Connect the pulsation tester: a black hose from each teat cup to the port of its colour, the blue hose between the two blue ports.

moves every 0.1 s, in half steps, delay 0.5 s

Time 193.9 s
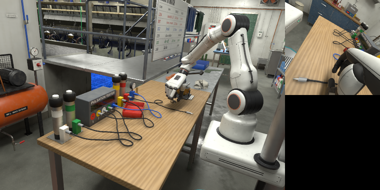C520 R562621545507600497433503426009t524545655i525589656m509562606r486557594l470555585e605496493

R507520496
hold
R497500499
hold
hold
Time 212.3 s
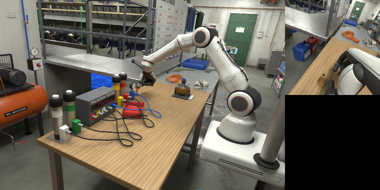C520 R501619605470594516545500589017t524540654i524594657m509562605r486557594l470555585e575511499

R481518507
R479514508
R484514508498500501500
R488510506
R491506505501500502500
R494502501
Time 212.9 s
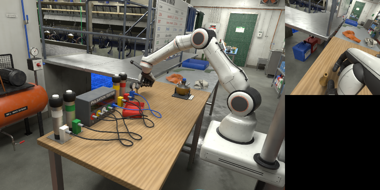C520 R499621605470594515545500590017t524540654i524594657m509562605r486557594l470555585e573513500

hold
hold
Rt500502501i500497500
Rt500504500i500495500
Rt500504500i500495500
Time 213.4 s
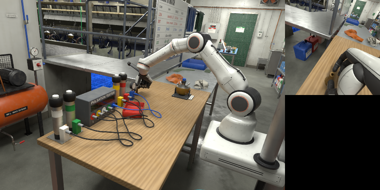C520 R494625608469594515545500590017t524540654i524594657m509562605r486557594l470555585e569518503

Rt500503500i501494500
Rt500502500i501494500
Rt500502500i501494500
Rt500503500i500494500
Rt500503500i500494499
Rt500504500i500494499
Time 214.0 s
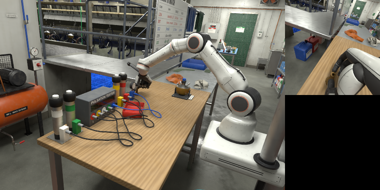C520 R493625608469594515545500590012t524543655i524590657m509562605r486557594l470555585e569518503

Rt500501499i500498498r500500499
Rt501503498i501496497m500500497r500501496l501501497
Rt501506497i502493496m500500495r500500496l501501496
Rt501507497i501493497r500500496
R502494499t500508497i501493497m500500495r500500496l501501496
